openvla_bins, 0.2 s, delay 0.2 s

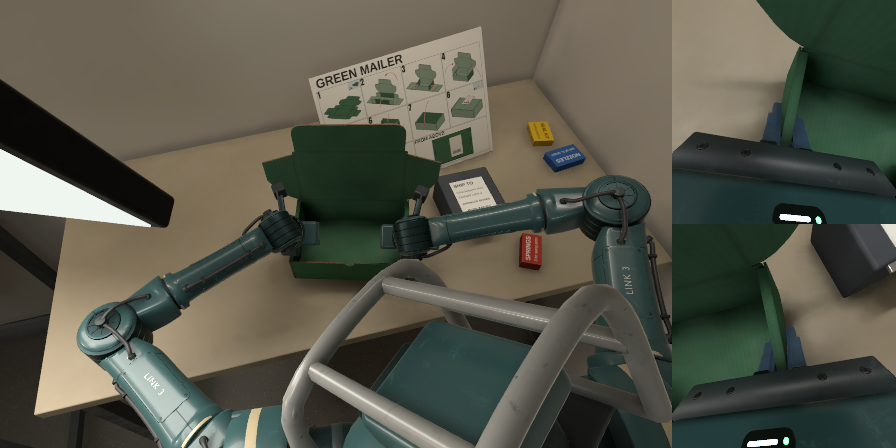R 152 31 965, 10 5 99, 99 2 -10, 9. L -81 22 988, 9 4 100, 100 2 -9, 9. Base. Camera 857, -7 -57 -82

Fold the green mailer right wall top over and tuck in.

145 122 134 127 118 114 16 143 135 127 127 120 115 15 128 128 128
